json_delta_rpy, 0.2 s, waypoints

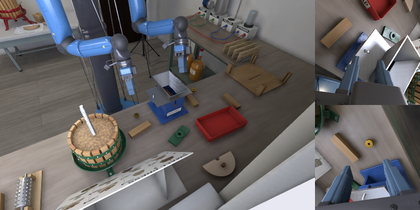R 427 -86 163, 35 -7 -93, -77 54 -33, 56. L 521 181 209, 50 -29 -82, 27 -84 47, 31. Base. Camera 964 -403 718, -50 46 -74, 66 75 2

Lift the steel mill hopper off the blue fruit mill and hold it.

{"right": {"position": {"x": -10.0, "y": 4.1, "z": 25.8}, "rotation": {"roll": 8.7, "pitch": -5.3, "yaw": -20.5}}, "left": {"position": {"x": -5.1, "y": -26.5, "z": 5.2}, "rotation": {"roll": 5.3, "pitch": -8.7, "yaw": -13.8}}, "base": {"forward": 0.2, "left": 0.3, "turn_left": 0.0}}
